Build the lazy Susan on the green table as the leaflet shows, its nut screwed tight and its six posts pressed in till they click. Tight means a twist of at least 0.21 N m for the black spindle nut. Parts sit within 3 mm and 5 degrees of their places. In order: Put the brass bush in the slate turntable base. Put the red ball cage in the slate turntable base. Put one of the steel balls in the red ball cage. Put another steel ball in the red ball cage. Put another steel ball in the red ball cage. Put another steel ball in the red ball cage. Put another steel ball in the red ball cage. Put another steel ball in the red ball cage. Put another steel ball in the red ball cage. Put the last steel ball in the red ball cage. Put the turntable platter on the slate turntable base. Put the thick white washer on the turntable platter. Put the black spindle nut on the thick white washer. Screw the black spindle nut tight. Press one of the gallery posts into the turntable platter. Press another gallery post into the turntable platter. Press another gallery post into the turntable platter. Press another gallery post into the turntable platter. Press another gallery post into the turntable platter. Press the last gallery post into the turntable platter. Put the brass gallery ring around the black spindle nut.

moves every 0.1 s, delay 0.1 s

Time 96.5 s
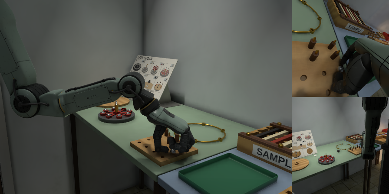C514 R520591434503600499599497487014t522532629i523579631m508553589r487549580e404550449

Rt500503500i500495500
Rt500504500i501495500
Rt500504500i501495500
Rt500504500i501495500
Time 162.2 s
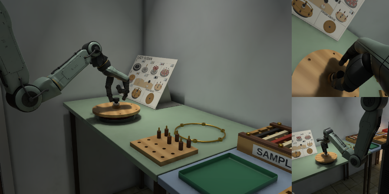C514 R466571545500600500592500540029t519520649i520584650m508553589r487549579e388553472

R501499508t502511499
R490497499t500507499
R483494491t498500500
R489489486t497497500
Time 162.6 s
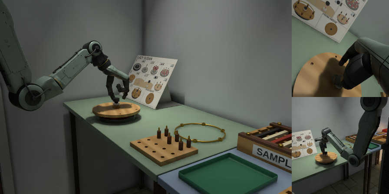C514 R464570547500600500592500539017t523532648i520584650m508553589r487549579e389553474

R500485485
R505487487t498498500
R504491491
R501495495
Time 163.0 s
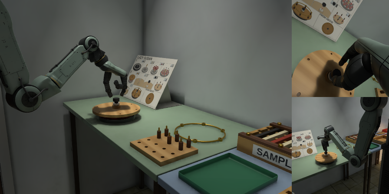C514 R464565541500600500592500539021t520529648i520584650m508553589r487549579e387553471

hold
hold
hold
Rt500498501i500502501m500500501
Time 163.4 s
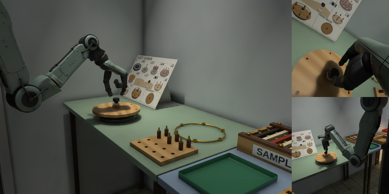C514 R464564540500600500592500539021t519529648i520584650m508553589r487549579e388553471

Rt500490502i501510502m499500513
R500500500t500476502i505526502m498516540
Rt500466499i509534499m496550554
Rt500472497i507524498m499566542
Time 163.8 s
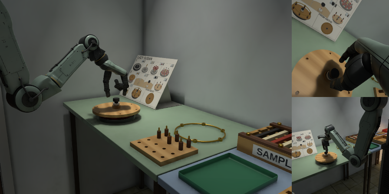C514 R464564540500600500592500539051t519511651i523604652m506560620r487549579e388553472

Rt500482497i506515497m502553517
Rm503527502
Rm502510499
Rm501504500
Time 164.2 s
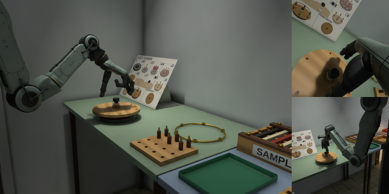C514 R464564540500600500592500539115t519487647i530625649m508623650r487549579e388553472

hold
R500501500500498500500t500503501i500493501m500495500
R500503500500494500500t500507501i500490501m500491500
R500504500500490500500t500509501i500488501m500489500
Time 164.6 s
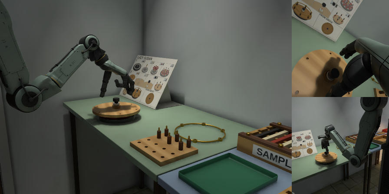C514 R464564540500600500591500542114t519489648i530621650m508623650r487549579e388553471

R500503500500487500500t500510500i500490500m500489500
R500503500500485500500t500510500i500490500m500489500
R500503500500484500500t500510500i500490500m500489500
R500503500500484500500t500511500i500490500m500490500
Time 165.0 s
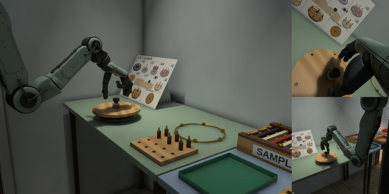C514 R464566540500600500580500560086t519502649i530607650m508608650r487549579e388554470

R500502500500484500500t500511500i500489500m500490500
R500502500501484500500t500511500i500489500m500489500
R500502500501484501500t500510500i500489500m500489500
R500503500500484501500t500510500i500489500m500489500
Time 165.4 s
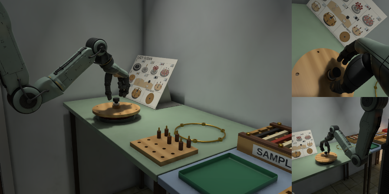C514 R464567540500600500563500578059t519516649i530592650m508594650r487549579e389553469

R500503500500484500500t500509500i500495500m500495500
R500502500500485500500t500509500i500496500m500495500
R500502500500485500500t500501500i500497500m500498500
R500503500500484500500t501508498i500493498m500493498r500500498
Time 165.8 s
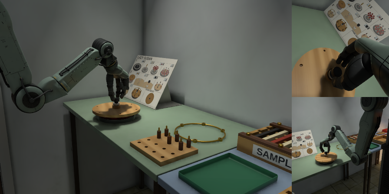C514 R464568540500600500539500592038t519527649i530583650m508585650r487549579e393553469

R500503500500484500500t500501500i501500500m500498500r500500501
R501502500500484500500t500505500i500499500m500498500r499500500
R500503500500484501500t501511498i499496499m500496499r500500497
R500503501500486501500t500499500i500502500m500501500r500500501
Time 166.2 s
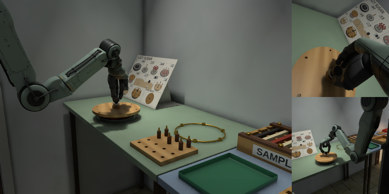C514 R464569540501600500518500598032t520531648i531581650m508582649r486549579e397552470

R500503501500489500500r500500501
R500503501500493500500t499496501r500500502
R500502500m500501501
hold
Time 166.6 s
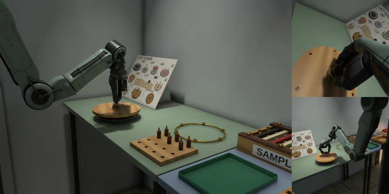C514 R463571541500600500503500600036t520528649i531583650m508583649r486548579e400550471

Rt500501500
hold
Rt500505500i500497500m500496500
Rt500506500i500496500m500495500
Rt500506500i500496500m500494500
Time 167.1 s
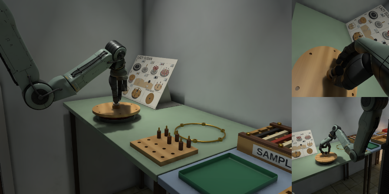C514 R463571540500600500504500600034t520530649i531583650m508582650r487548580e400550471

Rt500500499i500496500m500494499
Ri500496500m500494500
Ri500495500m500499500
Ri500495500m500501500
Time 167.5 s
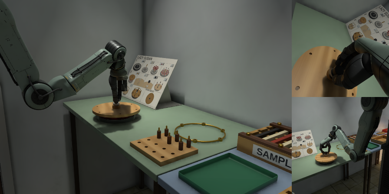C514 R463571540500600500504500600027t520530649i531577650m508575650r487548580e400550471

Ri500495500
Rt500506499i499498499m500496499
Rt501515497i499494498m500491497r500500497
R500500500t502524493i498490496m499488495r500500496
Rt502518495i499492497m499491496
Rt502517496m499492497r500500497
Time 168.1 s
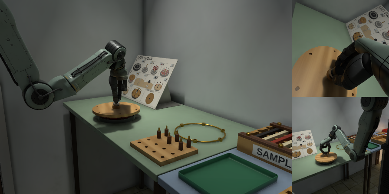C514 R463571540500600500504500600022t519532648i531574650m508574649r487549576e400550471

Rt502516496r500500497
Rr500500497
Rr500501497
Rr500501497
